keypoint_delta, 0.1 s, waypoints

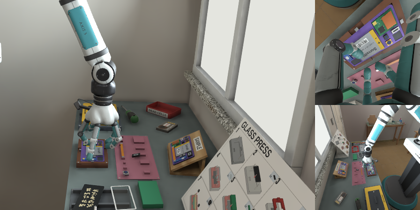R -136 571 1181, 0 100 0, 99 0 15, 37, tips 0 -28 132, 111 -36 131, 15 21 133, -15 21 133, -112 -36 130. Camera 615, 3 33 94, 100 -9 0

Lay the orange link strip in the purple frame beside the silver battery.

R526499519516499501479500495t500509500i502500498m493491499r507491499l499500499
